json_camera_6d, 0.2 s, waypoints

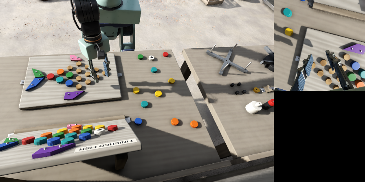R -159 -72 699, -2 64 77, -75 51 -43, 48. Base. Camera 639, 13 -54 -83
{"arm": {"position": [-0.159, -0.072, 0.699], "rotation": [0.665, 0.584, -0.466, -0.746, 0.506, -0.433], "gripper": 0.048}, "base": [0.000, 0.000, 0.000]}

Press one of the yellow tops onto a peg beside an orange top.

{"arm": {"position": [-0.108, -0.061, 0.700], "rotation": [0.664, 0.610, -0.432, -0.746, 0.503, -0.437], "gripper": 0.048}, "base": [0.000, 0.000, 0.000]}
